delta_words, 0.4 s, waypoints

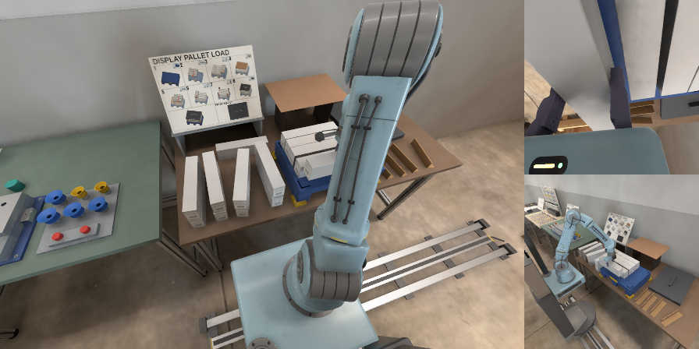R 281 537 504, -1 100 2, -29 -2 96, 49. Base. Camera 771, 0 80 60, 100 0 0

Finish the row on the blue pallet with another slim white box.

R down 43 tipaway 0 close 8 B500499500
